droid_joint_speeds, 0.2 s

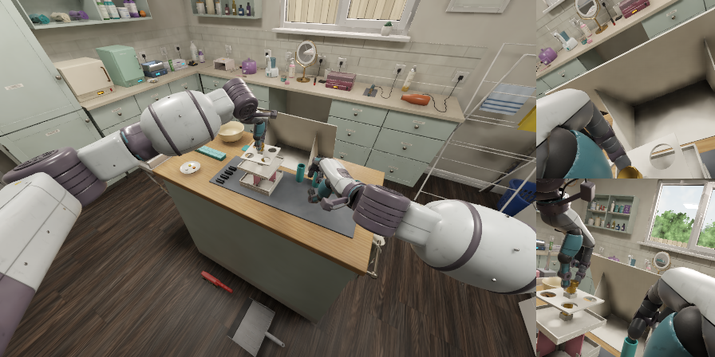R joints 48 62 -55 140 8 -61 88, 575 -131 212, 43 36 -83, 90 -8 44, 20, tips 24 30 133, 25 86 135, 9 55 93. L joints 84 32 -71 93 48 -73 48, 802 34 218, 3 -2 -100, -98 20 -3, 11, tips 21 -37 153, 23 -81 155, 9 -55 87. Torso joints 553. Base. Head 0 43. Camera 132 0 648, 73 0 -68, 0 -100 0

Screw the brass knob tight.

[0.00, 0.00, 0.00, 0.00, 0.00, 0.00, 0.00, 0.83, 0.000, 0.000, 0.000, 0.000, 0.000, 0.000, 0.000, 0.000, 0.000, 0.00, 0.00, 0.00, 0.00, 0.00, 0.00, 0.00, 1.00, -0.011, -0.006, -0.003, 0.004, 0.005, 0.000, 0.000, 0.000, 0.000, 0.000, 0.000, 0.000, 0.00, 0.00, 0.00]
